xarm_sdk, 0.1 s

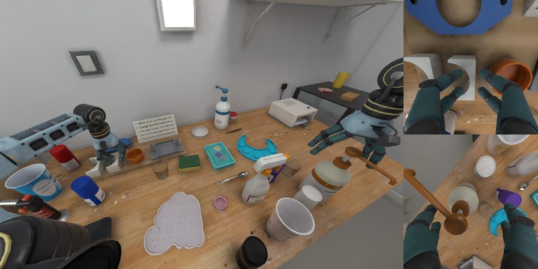R 544 -235 217, 0 0 -100, 0 100 0, 112, tips 18 -66 131, 19 66 131, -19 66 131, -19 -66 131. L 352 545 51, 0 0 -100, 71 -71 0, 27, tips 19 22 131, 19 -21 131, -19 -21 131, -19 21 131. Base. Head 23 39. Camera 132 35 511, 71 30 -63, 39 -92 0
right.set_servo_cartesian([543.8, -234.9, 217.0, -179.9, -0.1, 180.0])
right.set_gripper_position(850)
right.move_thumb(18.5, -65.6, 130.7)
right.move_index(18.6, 65.7, 131.2)
right.move_middle(-18.6, 65.7, 131.2)
right.move_ring(-18.6, -65.7, 131.2)
left.set_servo_cartesian([352.2, 544.9, 51.4, -179.9, -0.1, 45.1])
left.set_gripper_position(206)
left.move_thumb(18.6, 21.8, 131.2)
left.move_index(18.6, -21.5, 131.1)
left.move_middle(-18.6, -21.5, 131.1)
left.move_ring(-18.6, 21.4, 130.8)
base.move(0.0, 0.0, 0.0)
head.move(22.9, 39.0)

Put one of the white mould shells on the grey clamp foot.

right.set_servo_cartesian([543.8, -235.0, 217.0, -180.0, 0.0, 179.9])
right.move_thumb(18.2, -66.2, 130.4)
left.set_servo_cartesian([352.2, 545.5, 37.1, -180.0, -0.2, 45.1])
left.set_gripper_position(208)
left.move_thumb(18.6, 22.0, 131.3)
left.move_index(18.6, -21.2, 130.9)
left.move_middle(-18.6, -21.2, 130.9)
left.move_ring(-18.6, 21.8, 130.9)
base.move(0.0, 0.1, 0.0)
head.move(22.8, 39.0)
